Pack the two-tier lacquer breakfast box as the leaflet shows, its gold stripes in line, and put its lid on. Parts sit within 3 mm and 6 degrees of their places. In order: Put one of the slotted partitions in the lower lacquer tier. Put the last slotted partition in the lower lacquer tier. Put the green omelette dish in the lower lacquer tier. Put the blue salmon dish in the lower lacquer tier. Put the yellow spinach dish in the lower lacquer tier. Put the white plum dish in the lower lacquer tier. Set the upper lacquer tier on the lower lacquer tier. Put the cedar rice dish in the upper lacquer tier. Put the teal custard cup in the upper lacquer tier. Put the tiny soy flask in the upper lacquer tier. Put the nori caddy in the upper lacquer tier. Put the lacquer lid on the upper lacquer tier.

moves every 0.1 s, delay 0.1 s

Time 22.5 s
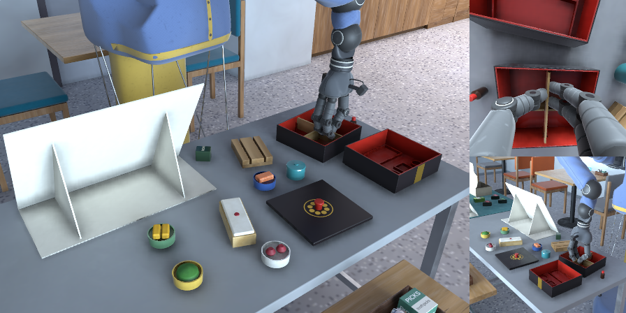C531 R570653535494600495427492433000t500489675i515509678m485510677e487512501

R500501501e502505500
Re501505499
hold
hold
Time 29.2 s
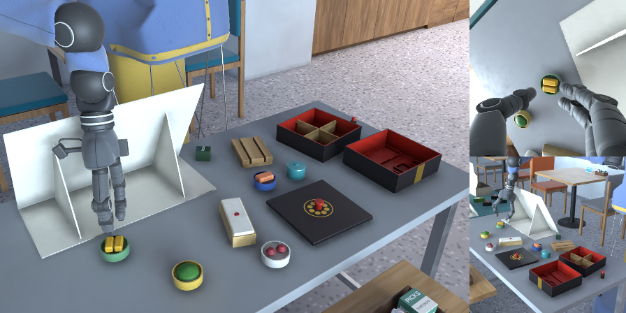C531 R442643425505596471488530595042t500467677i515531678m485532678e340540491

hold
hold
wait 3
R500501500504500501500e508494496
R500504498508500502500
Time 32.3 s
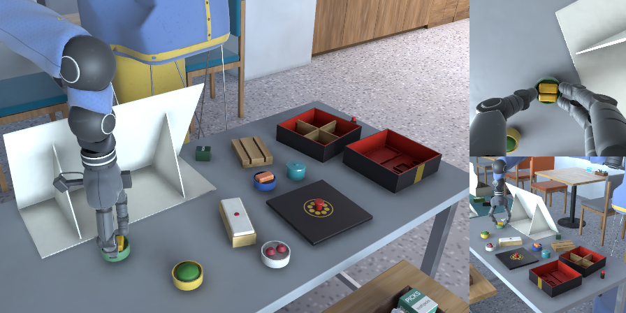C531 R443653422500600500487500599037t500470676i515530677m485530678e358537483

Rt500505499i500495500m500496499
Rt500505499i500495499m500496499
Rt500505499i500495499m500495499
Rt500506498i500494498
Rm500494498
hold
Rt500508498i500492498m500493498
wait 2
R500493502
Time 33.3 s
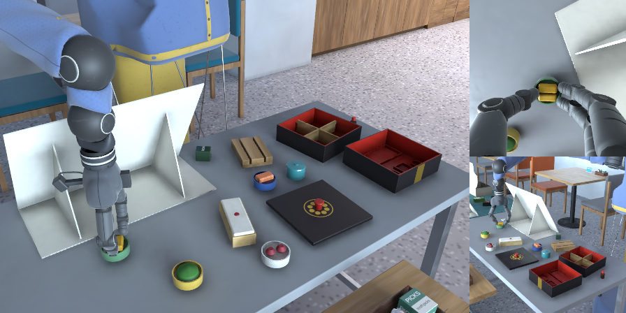C531 R443653422500600500487500599033t500473675i515528678m485528678e358536483

R501487502
R506481507500499500500
R514477513500498500500e505491499
R525480523500497500500e511489497
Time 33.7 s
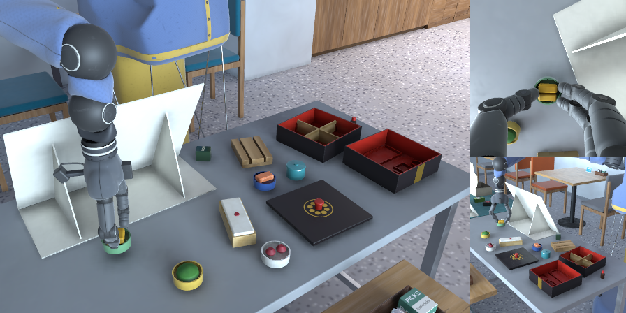C531 R445648424500600500486500599033t500473676i515528678m485528678e357535483

R535486531500495500500
R539490534500494501500
R539490535500494500500
R539490536500494500500e524493493
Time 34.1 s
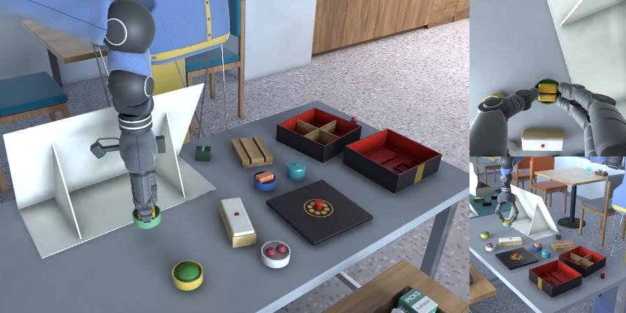C531 R460642437499600499478501598033t500473676i515528678m485528678e363531482

R539489536501494500500e527490493
R540489535501494499500e527490494
R539490535500495499500
R539491536500495500500
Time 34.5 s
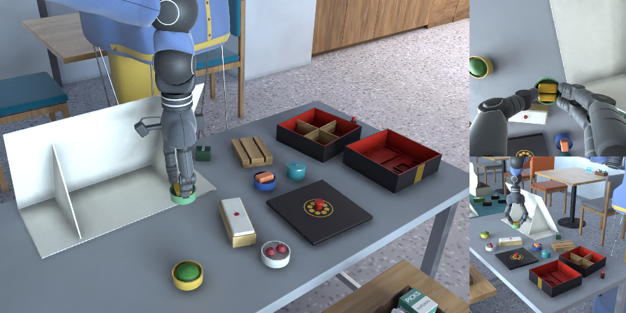C531 R477639452500600499469501595033t500473676i515528678m485528678e374527479

R539492536501494500500
R540492535501494499500e534493495
R540493535500494499500e537482498
R539494536500494500500e541478500
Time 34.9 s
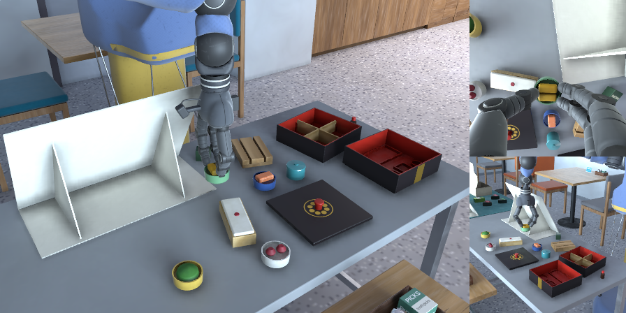C531 R495636467500600499461501592033t500473676i515528678m485528678e389523476

R539494536500494500500e540485500
R539495535501494499500e539493500
R539496535501494499500
R539497536500494500500
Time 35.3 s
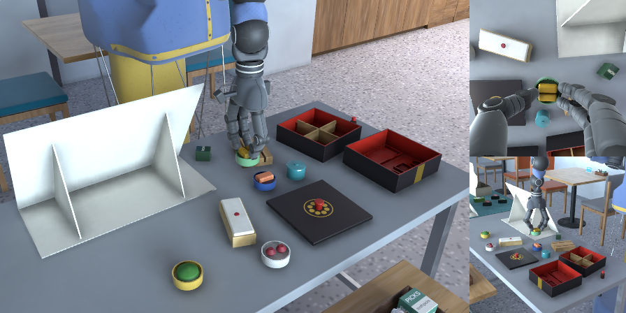C531 R513634483500600499453501588033t500473676i515528678m485528678e408515477

R539497536500494500500
R540498536500495499500e543497505
R539499536500495499500e542497506
R539499535500494499500e543500507
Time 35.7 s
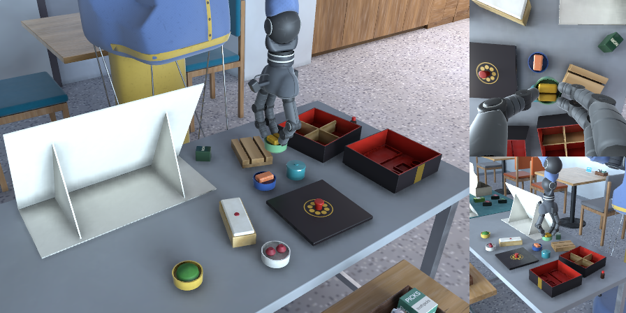C531 R531634498500600498446501584033t500473676i515528678m485528678e428513478

R539500535500494500500e544501509
R540500535500494500500e545502511
R540499535500494499500e543502512
R538499535500494499500e541502513
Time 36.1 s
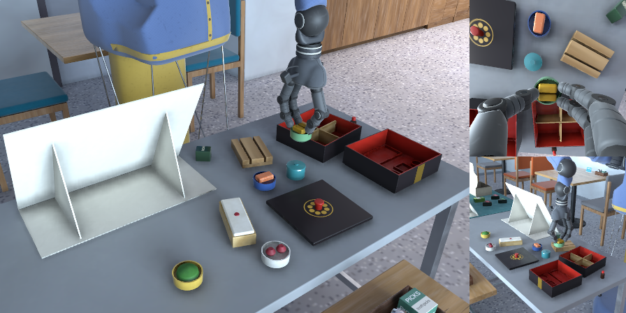C531 R549635514500600499438501578033t500473676i515528678m485528678e449512483

R534500531500495499500e538503514
R526499524500496499500
R516498515
R507498508
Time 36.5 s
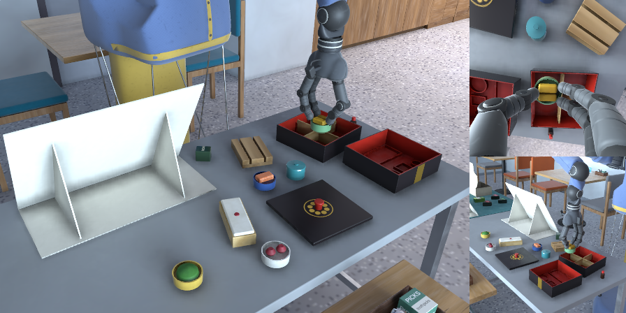C531 R562635525501600498433502574033t500473676i515528678m485528678e465512489

hold
hold
hold
hold
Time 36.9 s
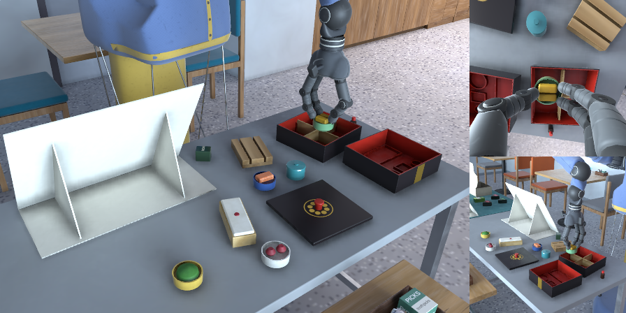C531 R563635527501600499433502574033t500473676i515528678m485528678e467512490

hold
R499499501
R499500501
hold
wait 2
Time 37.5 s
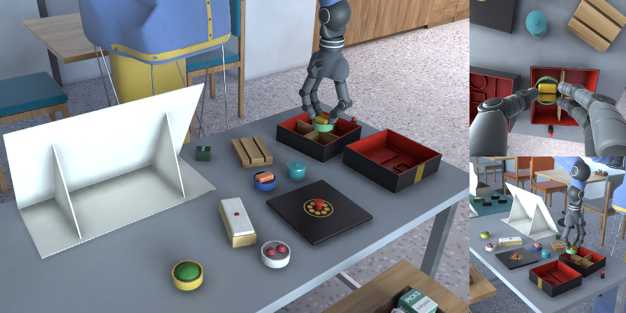C531 R563635526501600499433502574033t500473676i515528678m485528678e467513489

R500504501499499500500
R499512500
R499519500499500499500
R499522501
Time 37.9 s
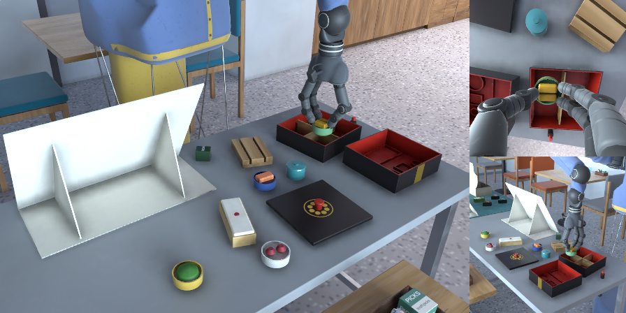C531 R563639526501600498432502573033t500473676i515528678m485528678e468514489

R499520501
R500517502e504511499
R500510501
R500505501
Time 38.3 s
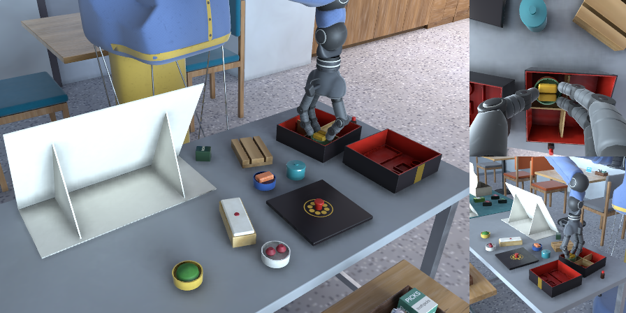C531 R563648526502600498432503573033t500473676i515528678m485528678e469520488

R500502501
Rt500506499i500494499m500495499
Rt500502500i500498500m500498500
Rt500499500i500501500m500501500
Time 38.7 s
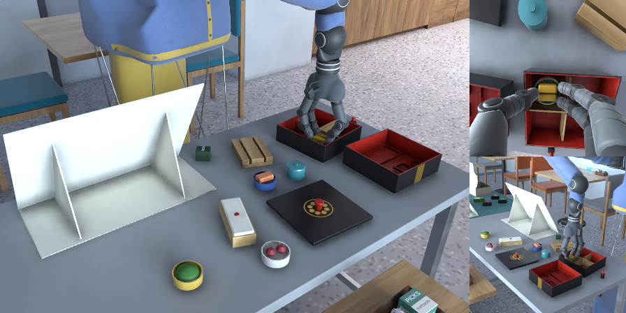C531 R563650526502600497432503573033t500473676i515528678m485529678e469521488

Rt500498500i500502500m500502500
hold
Rm500501500
hold
hold
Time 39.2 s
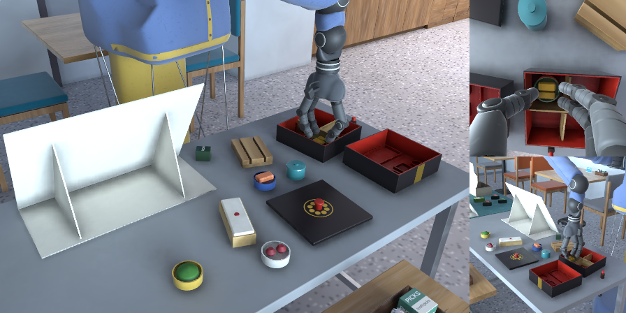C531 R563650526502600497432503573036t500471676i515530678m485530678e469521488

R500491502t500498500
R499483501
R496474498499499499500t500497500i500501500m500501500
R491469494497498497500
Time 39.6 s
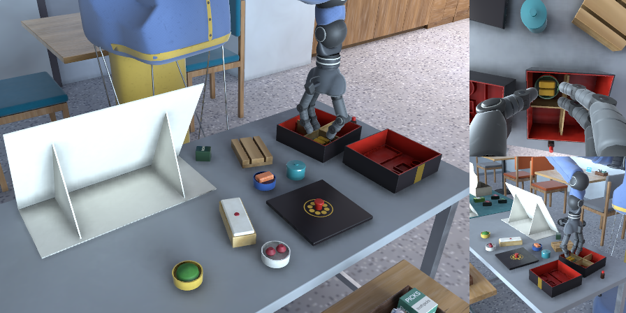C531 R562645526502600497432504573038t500470676i515530678m485530678e468519488

R479475484493496493500t500498501e464482490
R468484475490493489500e447488484
R462490470489492488500e437495481
R462493470489492489500e438501484
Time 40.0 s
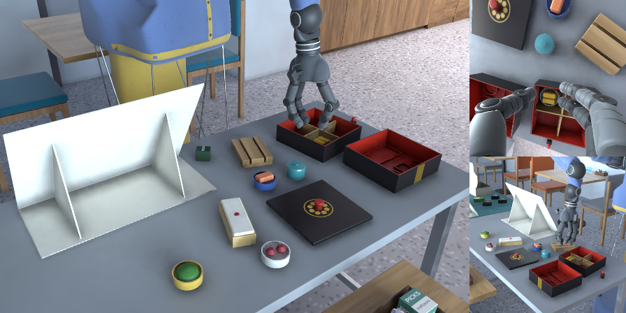C531 R552636516516598486428521566041t500467677i515531678m485531678e452511484

R463497470489492492500e440504486
R463501470490492495500e445508489
R464505470492493499500e451511491
R464509470494493502500e454512493
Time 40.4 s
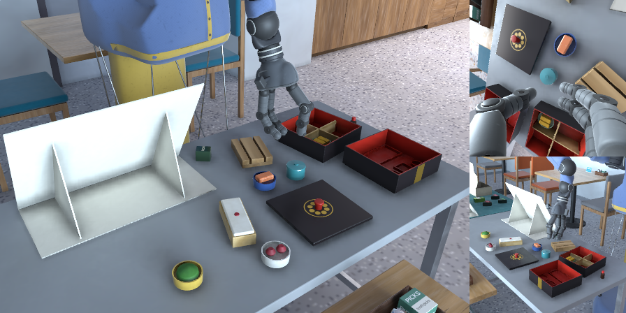C531 R536635502529592474424538552041t500467677i515531678m485531678e426512478

R465511471495493503500e460512496
R469511473495494504500
R478508481496496503500
R487504490498498502500
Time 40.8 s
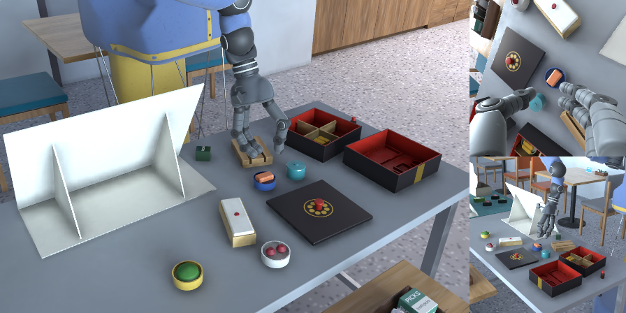C531 R521641489527592470417538542041t500467677i515531678m485531678e408516476

R494501496
hold
hold
R501500500502500502500
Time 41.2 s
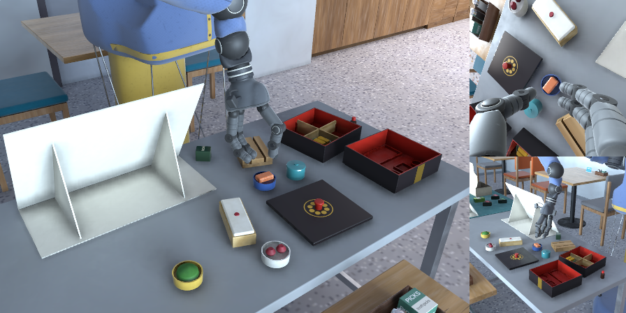C531 R519641487526592470416537540041t500467677i515531678m485531678e405518476

R502502498505500505500
R504505496509500509500
R505508494513500512500e522499500
R506509493515500513500e527501500
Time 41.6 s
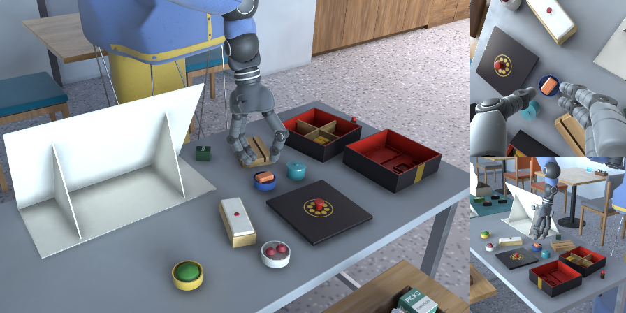C531 R519644485517596480413524543041t500467677i515531678m485531678e409518476

R506509493515500512500e530505500
R504511495511500509500
R502512498506500505500
R500510500
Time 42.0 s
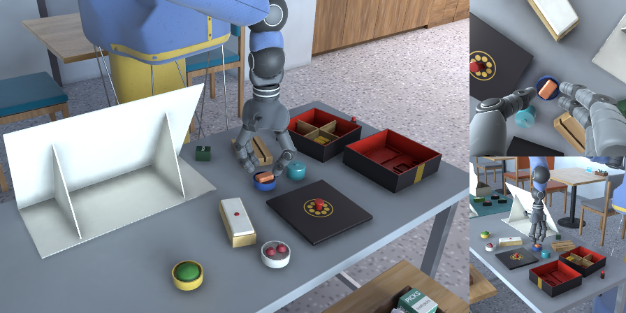C531 R521649482501600499411501546041t500467677i515531678m485531678e420518476

R499506501500500501500
hold
hold
hold
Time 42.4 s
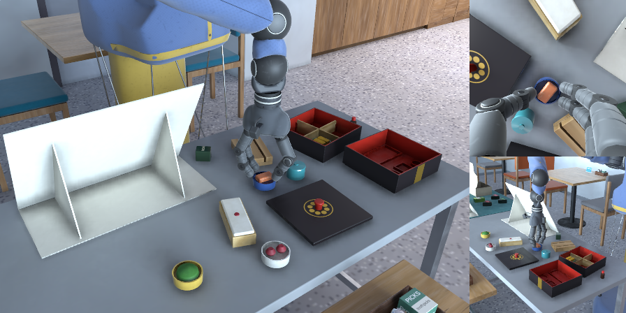C531 R521652482500600500411500546041t500467677i515531678m485531678e423520476

R501501502
R501503503
R500503503
hold
hold
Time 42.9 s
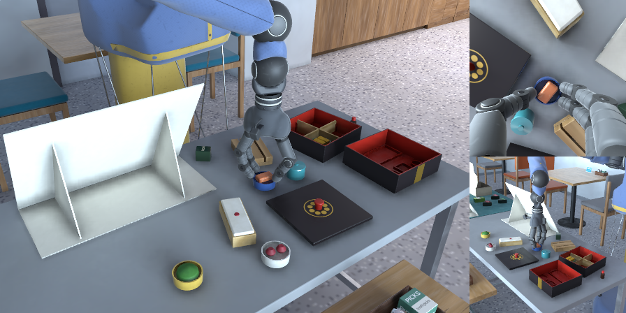C531 R521653483500600500411500546041t500467677i515531678m485531678e423521476

Rt500505500i500496500m500496500
Ri500495500m500495500
Rt500506500i500495500
Rt500506499i500500499m500495500
